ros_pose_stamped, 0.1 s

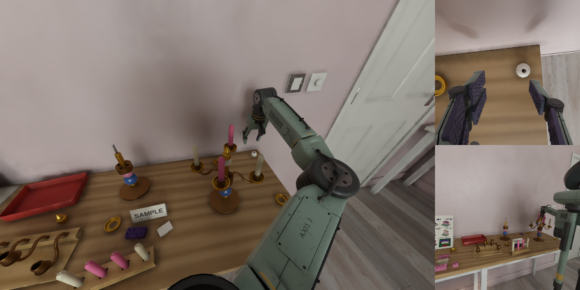R 816 -331 138, 26 -3 -97, -11 -99 0, 60. Base. Camera 241 -19 561, 78 -18 -59, -22 -98 0
pose: {position: {x: 0.8157, y: -0.3313, z: 0.1378}, orientation: {x: 0.990, y: -0.057, z: 0.130, w: 0.008}}
gripper: {position: 0.0597}
base: {forward: 0.0000, left: 0.0000, turn_left: 0.000}

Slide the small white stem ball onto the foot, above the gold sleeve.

pose: {position: {x: 0.8239, y: -0.3629, z: 0.0947}, orientation: {x: 0.989, y: -0.018, z: 0.148, w: 0.002}}
base: {forward: 0.0000, left: 0.0001, turn_left: 0.000}
